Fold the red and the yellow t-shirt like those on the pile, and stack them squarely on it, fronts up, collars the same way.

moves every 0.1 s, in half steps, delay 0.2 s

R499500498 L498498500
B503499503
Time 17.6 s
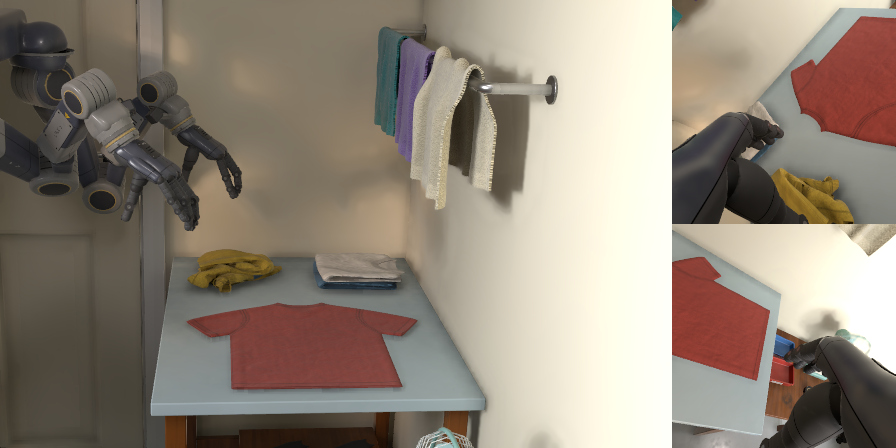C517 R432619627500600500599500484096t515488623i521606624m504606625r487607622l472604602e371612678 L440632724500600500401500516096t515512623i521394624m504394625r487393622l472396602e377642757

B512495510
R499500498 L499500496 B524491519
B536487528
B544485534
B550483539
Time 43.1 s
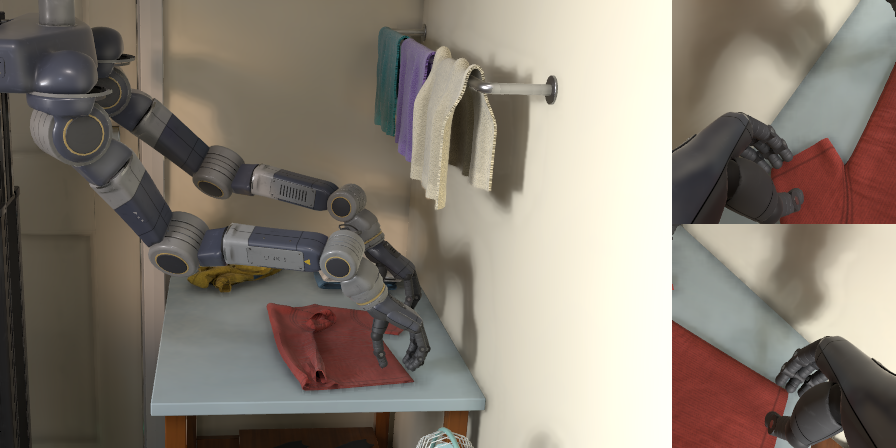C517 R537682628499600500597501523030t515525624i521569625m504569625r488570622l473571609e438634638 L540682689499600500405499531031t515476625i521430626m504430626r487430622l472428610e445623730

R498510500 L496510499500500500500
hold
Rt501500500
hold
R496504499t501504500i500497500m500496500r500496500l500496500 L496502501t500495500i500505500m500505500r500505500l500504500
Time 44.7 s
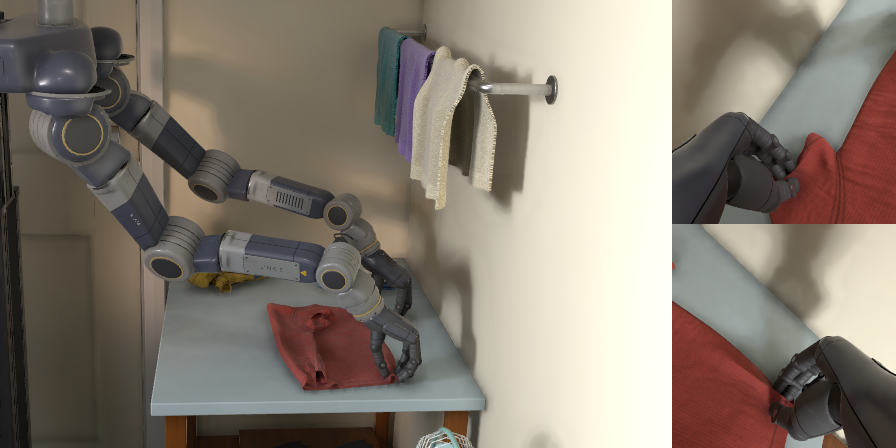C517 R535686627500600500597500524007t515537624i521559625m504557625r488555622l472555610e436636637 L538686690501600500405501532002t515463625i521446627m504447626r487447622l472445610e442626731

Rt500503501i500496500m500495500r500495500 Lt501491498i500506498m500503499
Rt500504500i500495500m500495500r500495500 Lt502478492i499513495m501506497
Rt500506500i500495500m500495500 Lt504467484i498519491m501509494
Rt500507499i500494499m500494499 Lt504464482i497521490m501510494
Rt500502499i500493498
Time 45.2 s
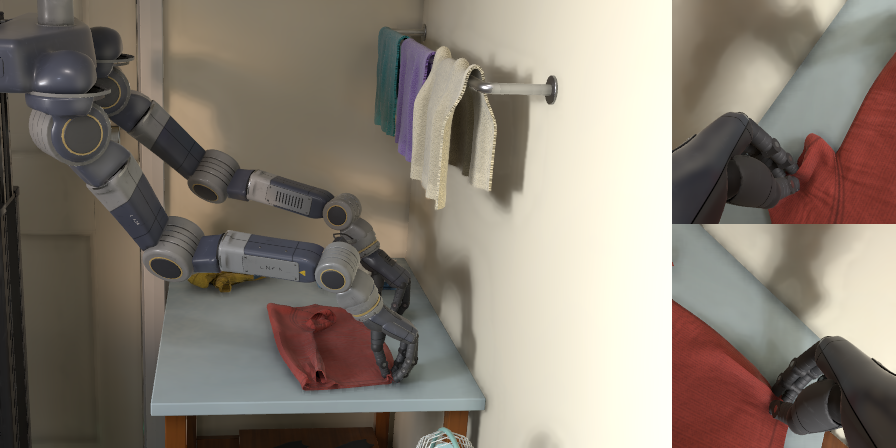C517 R535686627500600500597500524001t515538625i521554626m504553626r487549622l472549610e436636637 L538686690500600500405500532000t515462625i522448626m504450626r487453622l472450609e442626731

R496506499t501511497m500496498
Rt502524491i499488495m500494496
Rt504535484i498482492m501491495
Rt504536482i498481491m501490495
Rm501491495
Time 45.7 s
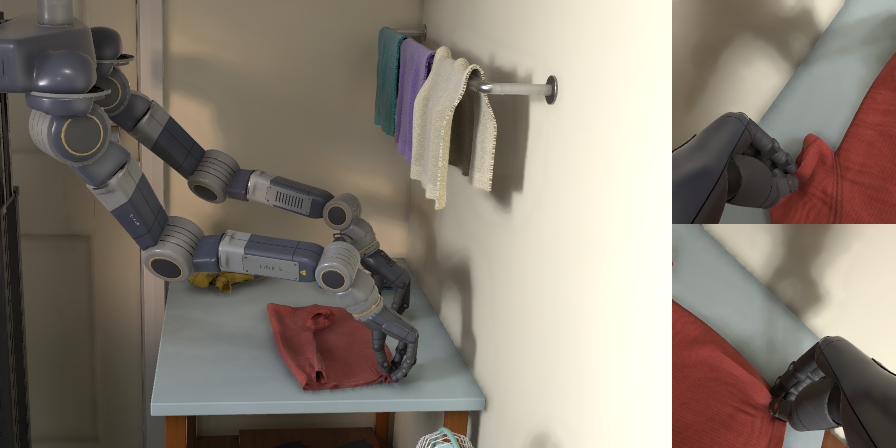C517 R535686627500600500597500524000t516539625i522552626m503550625r488547622l472549610e436636637 L537686690500600500405500532000t515461625i521448626m503451625r487453622l472450609e442626731

Ri499480491
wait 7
R495498497501500496500 L492486500500494498500e495500511
R493492496502500492500 L486468498501486494500e487504519
R490486498502500492500 L481458495501484494500
R488482497502500492500 L475458494500484494500
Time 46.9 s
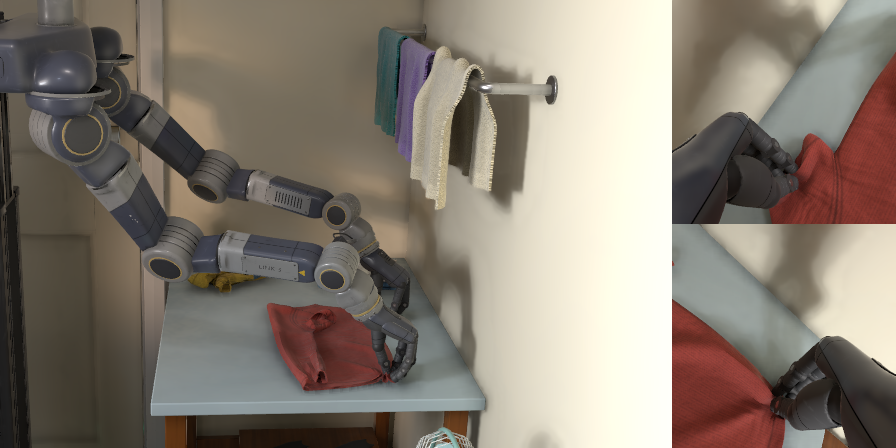C517 R535686627501600501597499524000t515541625i519554626m503549625r488547622l472549610e435637637 L537685690501600500405501530000t515461625i521448626m503451625r487453622l472450609e441626732

R488482497502500492500e484506504 L469462492500484494500
R486486497502500492500e484508504 L467462492500484494500
R486488497502500492500e482510499 L465466491501484494500
R486488497502500492500e480510497 L461472490501484494500
R484490496502500492500 L459476490500484494500
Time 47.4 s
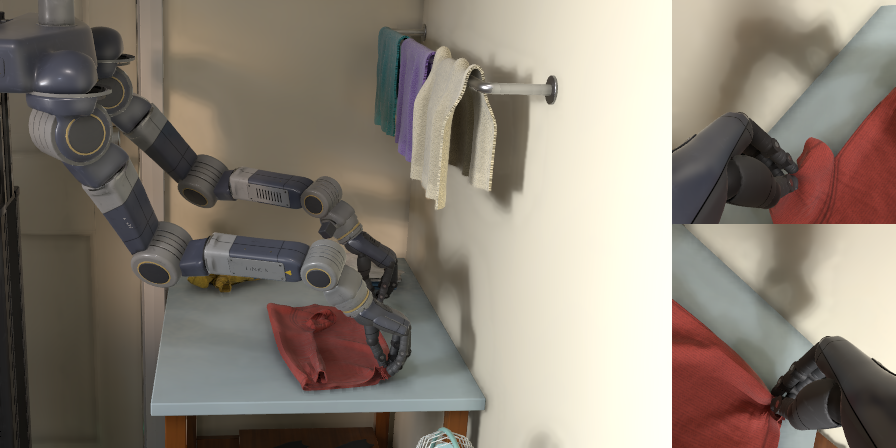C517 R532682626509600502597491524000t515542625i519554626m503549625r488547622l472549610e429640637 L530673688508600501401508514000t514461625i521448626m503451625r487453622l472450609e434632736

R482492497502498492500 L458480487500484494500
R483494496502500492500 L455486489501484496500
R484494496502500490500 L455492489501484496500
R484498496502500490500 L456496487501484494500
R484500496502500492500i500478490 L456500487501484494500e476518490
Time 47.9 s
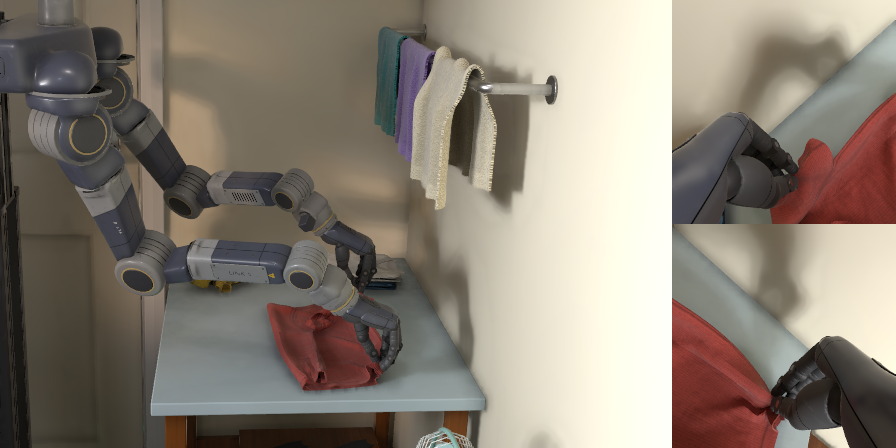C517 R529680626516599504596484524000t515542625i519554626m503549625r488547622l472549610e423643635 L520668686513599502401513500000t514461625i521448626m503451625r487453622l472450609e428637735

R484502496502500492500 L460506488500484494500
R484504496502500492500 L461512490500484494500
R486504497502500492500 L463518491501484494500
R486506497502500492500 L468522490501484494500
R488510497502500492500 L471526491500484494500
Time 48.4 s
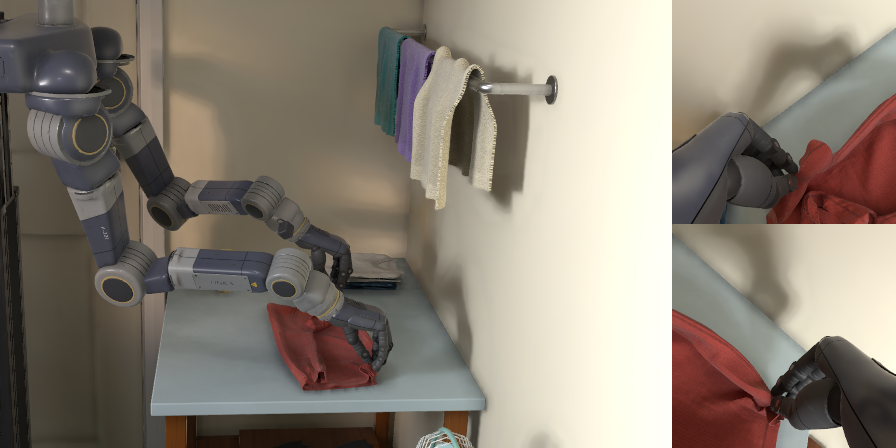C517 R526680625524597506594475524000t515542624i520554626m503549625r488547622l472549610e415647631 L509669683518598505403519484000t514461625i521448626m503451625r487453622l472450609e419643731

R490510498502500492500 L475530494500484494500
R492510498502500492500 L479532495501484494500
R492510498502500492500 L484532496501484494500
R494508499 L492520498
R498502500500500498500 L496506499
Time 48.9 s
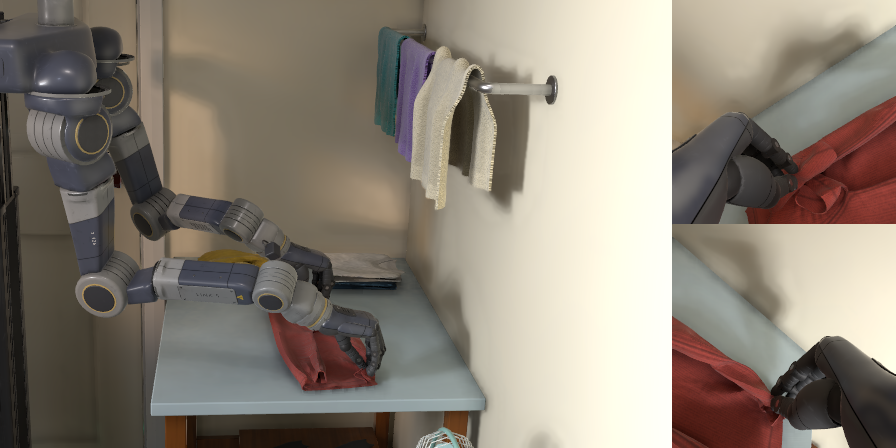C517 R523683624532595508592467523000t515542624i520554626m503549625r488547622l472549610e407650624 L501678681524597509409525468000t514461625i521448626m503451625r487453622l472450609e412647725

hold
hold
hold
R494500499 L496500499
R490500498
R488498497 L492502500
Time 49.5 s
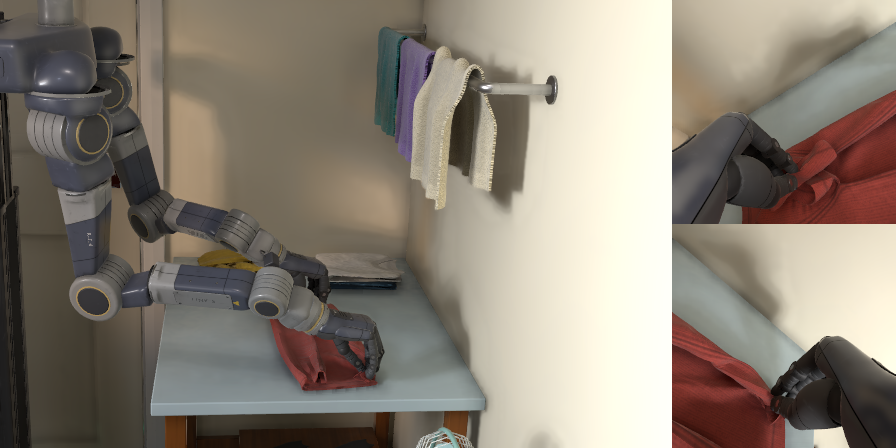C517 R523683624533594508591466523000t515542624i520554626m503549625r488547622l472549610e407650624 L501679681524597509410526466000t514461625i521448626m503451625r487453622l472450609e411648725

R486496497 L490504499
R486498498 L490504498
R490500499 L492502498500498500500
R494500499
L498500500500500500500
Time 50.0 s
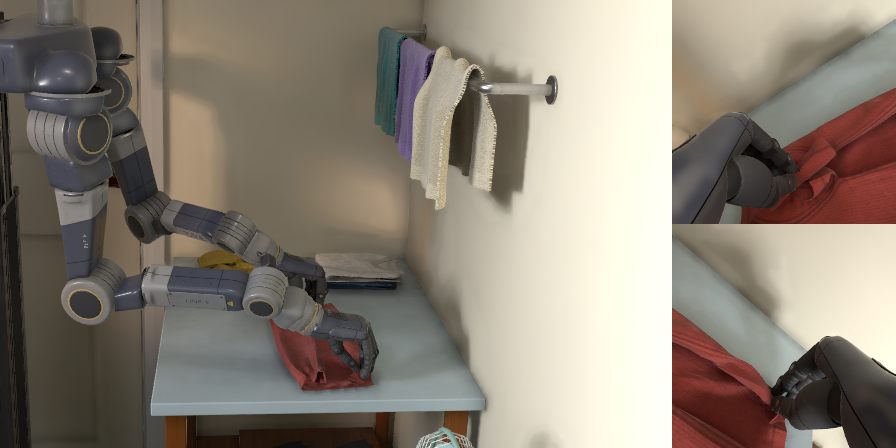C517 R520683623533594508591466523000t515542624i520554626m503549625r488547622l472549610e403651620 L499680680524597509410526466000t514461625i521448626m503451625r487453622l472450609e409648724

hold
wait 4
R494498500t503528486i499482492m502494496r500503500l500502500 L496500501t505470486i498518492m502506497r500498500l500499501e503498505
R490498499t501510495i500496497m501505499r500507500l499509501 L492500500t503488494i500504497m501495499r500493500l498491502
R490498498t499487500i499512500m500514500r499517501l499520501 L490498499t501510499i499487500m501486500r499483500l499480501
R490498498t498479500i499517499m500518500r500519500l500518500 L488496499t500519500i498482500m500483500r500481500l501478500
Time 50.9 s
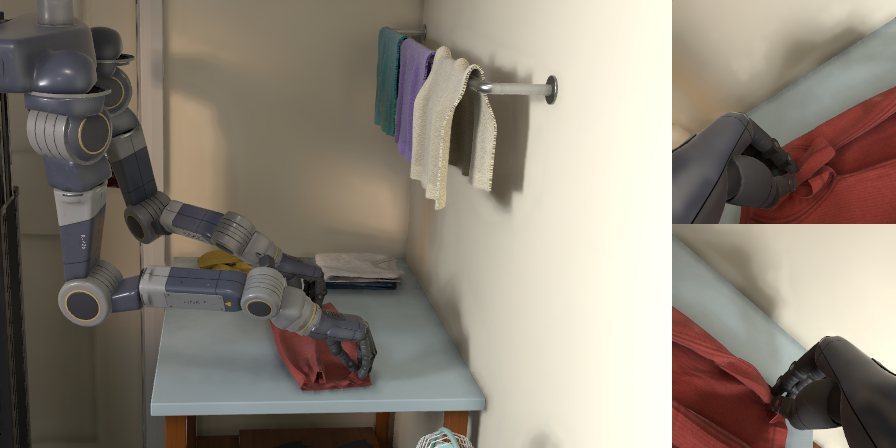C517 R519683623533594508591466523000t517542624i524554626m503550625r488548622l472550610e402652619 L498681680524597509410526465000t515460625i523448626m503450625r487452622l472449609e409648725

R490496499t499476501i499516499m501515500l501513499 L488496499t501522501i498483500m501486500l502485499
R490496499t500487500m501511500r501508499l502506499 L488498499t500513501i499489499m500490500r501491500
R490496499t500496500i499503500m500505501r500506500l501505499 L490496499t500503500i500496499r501494500l501498499
R490494499t500501500 L492494500
R488492499 L490492499
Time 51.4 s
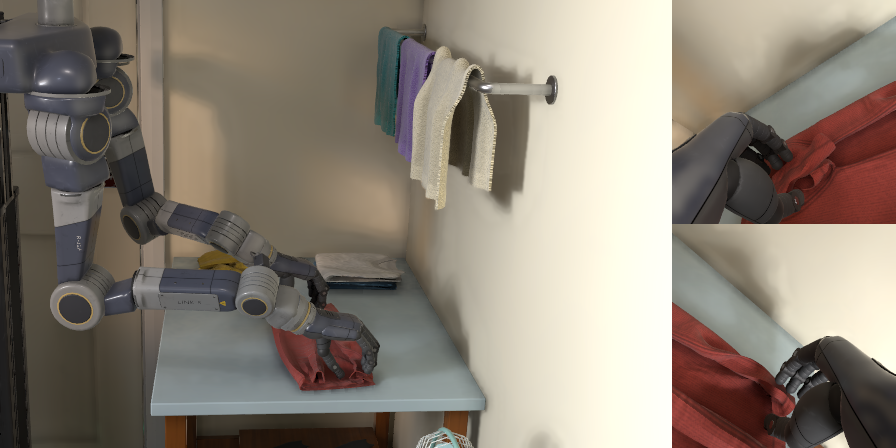C517 R517683623533594508591466523035t515521624i521572625m504570625r488568622l472571610e400652616 L496680680524597509410526465034t515479624i521429626m504431625r487432622l472427610e407649725

R486488498l500501500 L488488499
R482484499 L484484498
R478480498 L477480500
R474474497 L471474509
R472466497 L468466519
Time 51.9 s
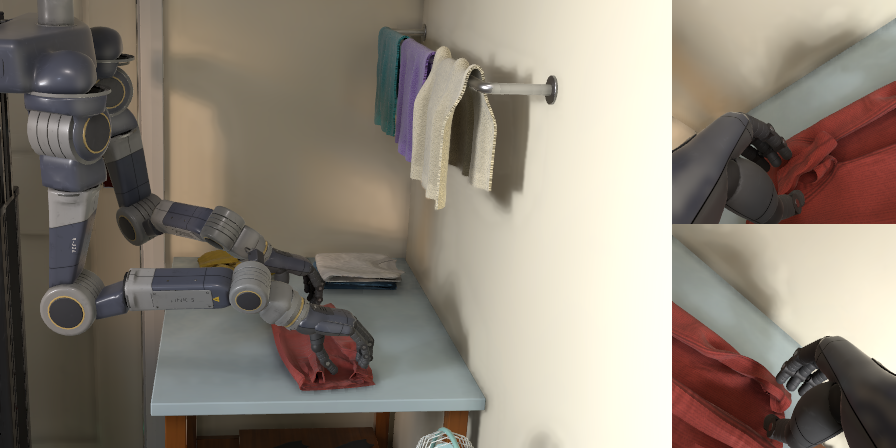C517 R514680622533594508591466523035t515522624i521572625m504572626r487572622l472574609e397653610 L493678679524597509410526465035t515478624i521428625m504428625r488428622l473426609e405650724

R469454498 L469454523
R470442496e490496465 L469442525e469504492
R472436497e497498481 L469436525e481502495
R476436498 L473436526e494500499
R482442499 L477444525e501500502
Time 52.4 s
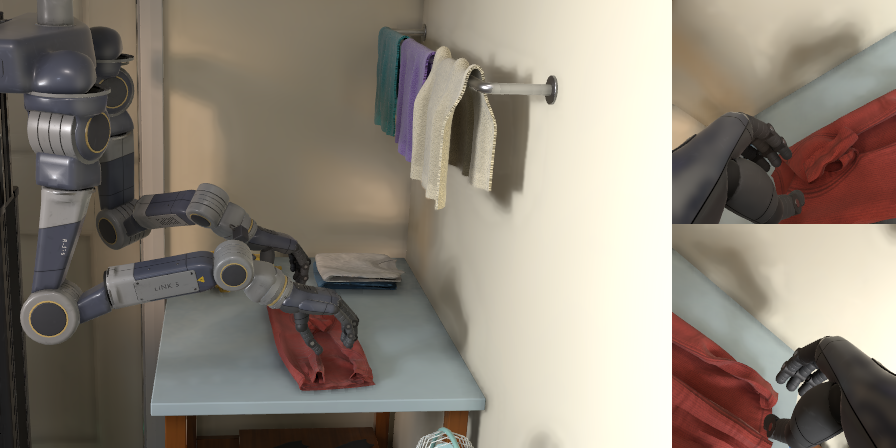C517 R506667621533594508591466523035t515522624i521572625m504572626r487572622l472574609e393652597 L484665685524597509410526465035t515478624i521428625m504428625r488428622l473426609e394652721

R485454500 L483454525e505498505
R492474500 L490474516e505498505
hold
hold
hold
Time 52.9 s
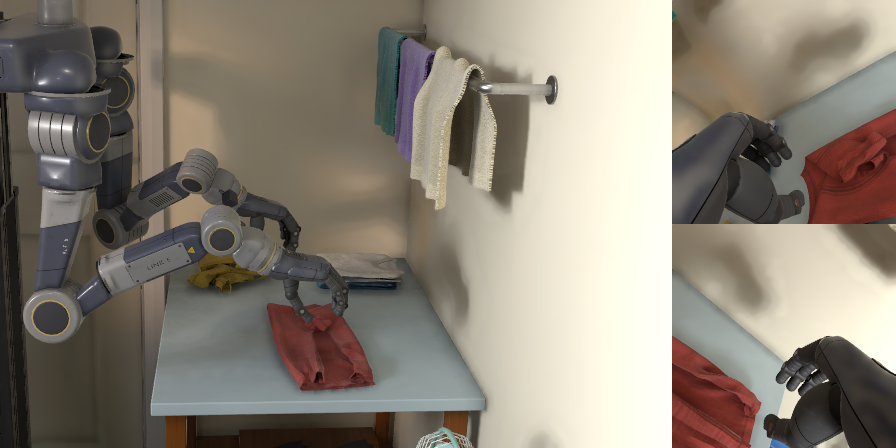C517 R502656621533594508591466523035t515522624i521572625m504572626r487572622l472574609e394652601 L480653690524597509410526465035t515478624i521428625m504428625r488428622l473426609e394652721

R502500499500494502500 L499500496502508500500
R506502500497484503500 L500498492501516502500
R510504502497478503500 L503498488501524504500
R514504502497472505500 L503500486503530505500
R516502500495470505500 L502500484503534503500
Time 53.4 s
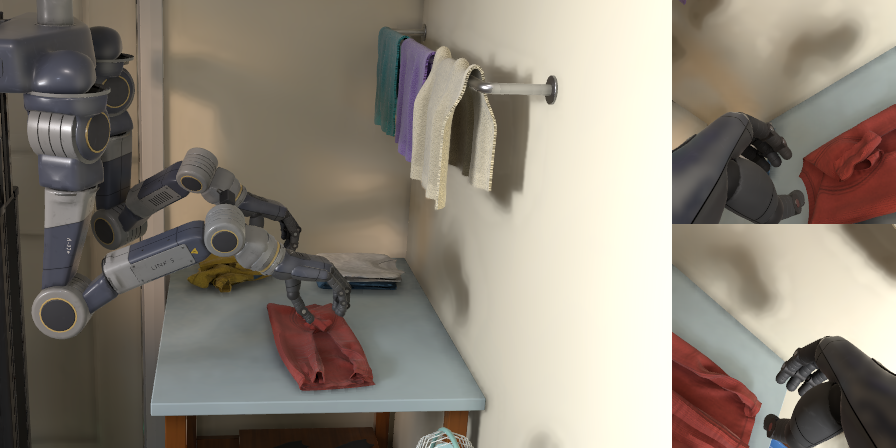C517 R503656621531595509590468528035t515522624i521572625m504572626r487572622l472574609e397652610 L480653689524597509408525471035t515478624i521428625m504428625r488428622l473426609e393652721

R518500501495468503500 L501500480503534505500
R515504500495468505500 L503498478505534505500
R515504500495468505500 L505498479505534505500
R515504500495470505500 L503500478503534505500
R514504502497470505500 L503500478503532505500e530490535
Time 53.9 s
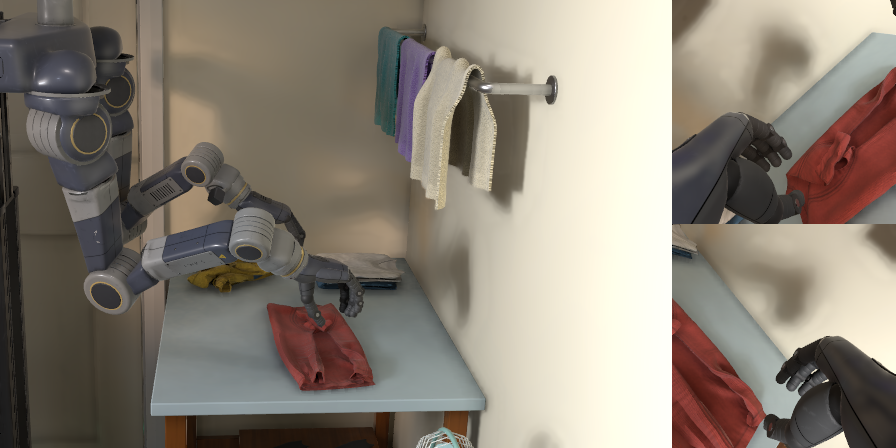C517 R508657621524596513580473554035t515522624i521572625m504572626r487572622l472574609e415648628 L481653684521598505402521502035t515478624i521428625m504428625r488428622l473426609e393651723

R512504501497470505500 L504500476503532505500e538486538
R513504499495470505500 L504502474503534505500
R512504501495470505500 L504502474503534505500
R512504501495468505500 L505500472503534505500
R512506501497470505500 L505500472503534505500
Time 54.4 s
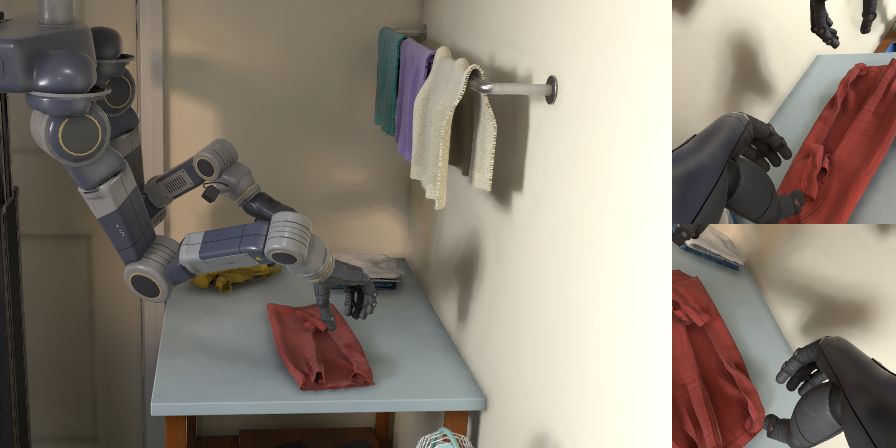C517 R512659622514598514559480578035t515522624i521572625m504572626r487572622l472574609e434641628 L483654677517599502408515537035t515478624i521428625m504428625r488428622l473426609e404647733

R510506501497472505500 L505502472505532505500
R512506501495470503500e542474488 L507504465505532505500
R515508500495470503500 L509504455505534503500
R515512500498470501500 L512508443506534500500
R515514500498470500500 L515512432508532500500
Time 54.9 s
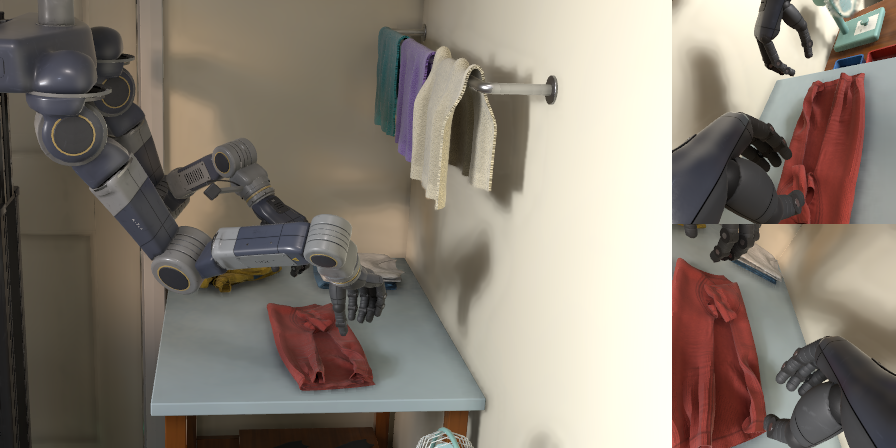C517 R516661622505599513534486593035t515522624i521572625m504572626r487572622l472574609e446635624 L485655668512599502424508565035t515478624i521428625m504428625r488428622l473426609e418640738

R516516502496470499500 L515518425508532500500
R514518502496470499500 L516522421509532498500e567466472
R512516501498470500500 L517522424509532498500e564464467
R510516501498472501500 L516522428506532500500e555466460
R506516501496472501500 L515524434506532500500
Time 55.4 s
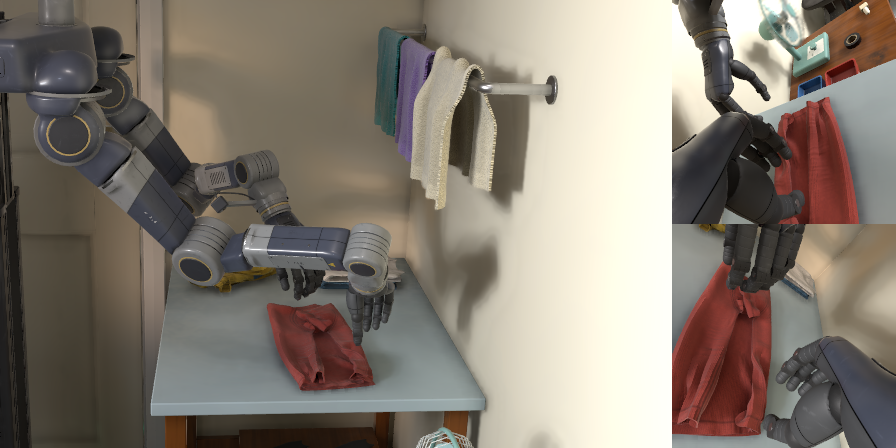C517 R520666622501599511509489599035t515522624i521572625m504572626r487572622l472574609e452630619 L489659650513599506446502584035t515478624i521428625m504428625r488428622l473426609e433633734

R504518501496474499500 L514526437506528500500
R504520501499482498500 L515532434506520500500
R501524502500488500500 L514538429504512499500
R500526502500490500500 L514542429504508501500
R500526502500492498500 L514546436504506501500
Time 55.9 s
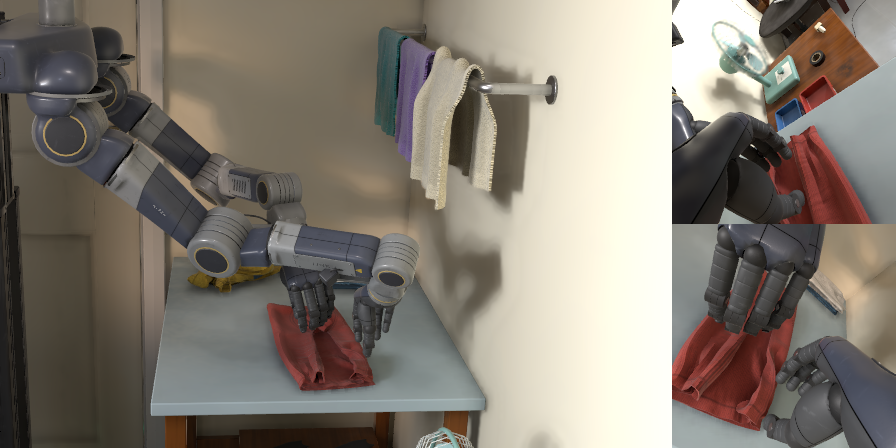C517 R522672622498600508483492598035t515522624i521572625m504572626r487572622l472574609e459623613 L495668629515598510471494596035t515478624i521428625m504428625r488428622l473426609e447624716

R498522501500494498500 L510540451502504500500
R498518501500494500500 L506532468500504500500
R498520501 L501528488500502498500
R498524501 L498528500
R497524503 L497528503
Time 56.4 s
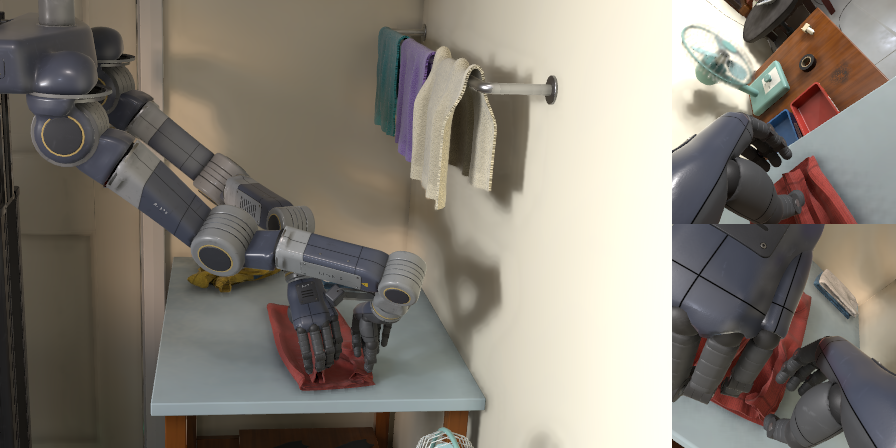C517 R523679622498600509476491597035t515522624i521572625m504572626r487572622l472574609e461621610 L498679615514598513477491597035t515478624i521428625m504428625r488428622l473426609e449621702

R497522503 L498524501
R496518501 L498518501
R496512499 L498512501
R498506501 L498508501
R498504501 L497506503
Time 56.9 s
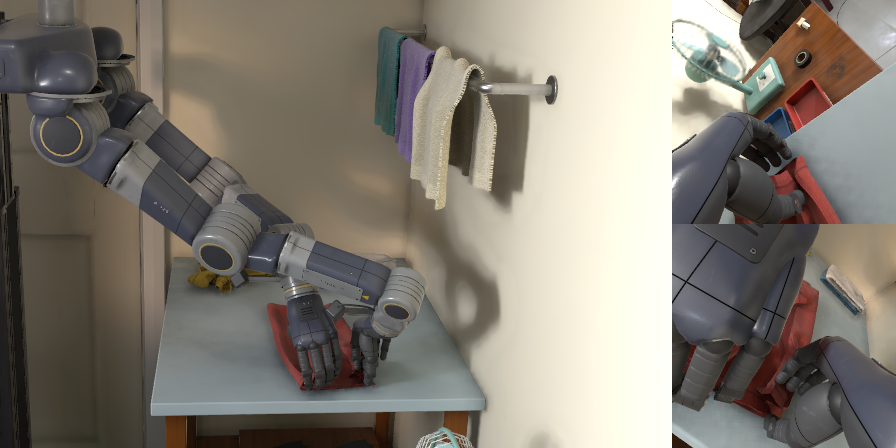C517 R523685622498600509476491597035t515522624i521572625m504572626r487572622l472574609e462621608 L498685615515598513476491597035t515478624i521428625m504428625r488428622l473426609e447623700

Ri500499500 L497504503
R498504501m501500499 Li500500501
hold
hold
hold
R494504507t500504500i500495500m500497501r500495500l500496500 L498504510t500496500i500504500m500504500r500505500l500504500
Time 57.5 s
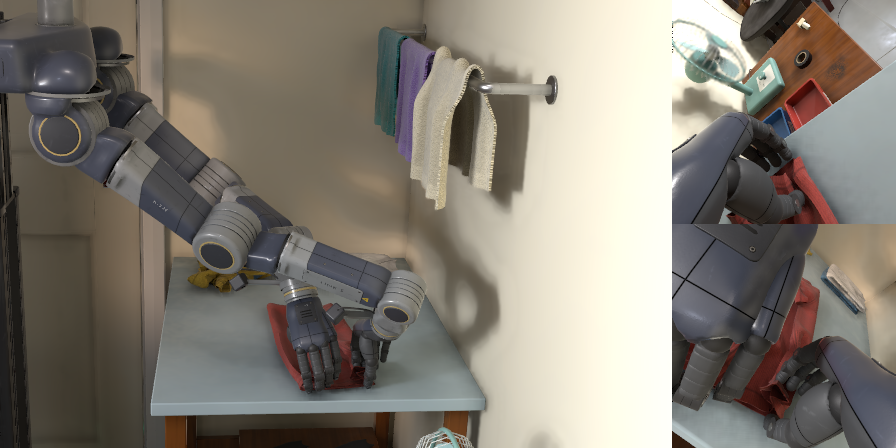C517 R523686622498600509476491597035t515522624i521572625m505572625r487572622l472574609e462620607 L498686615515598512476492597035t515478624i521429626m504428625r488428622l473426609e447623700

R493504511m499496501l500495500 L497504514t500495500i500506500m500505500r500506500l500505500
R495504513t500505500i500495500r500494500l500495500 L496506516r500506500l500505500e503498511
R495504511t500504500i500495500m500495500r500494500l500495500 L495504513t500496500i500506500m500505500r500506500l500505500
R494504509t500504500i500495500m500495500r500494500l500495500 L495504513t500496500i500506500m500505500r500506500l500505500
R494504509t500504500i500496500m500496500r500494500l500495500 L497504514i500506500m500505500r500506500l500505500
R494504509t500504500i500496500m500496500r500494500l500495500 L497504512t500496500i500507499m500505500r500506500l500505500
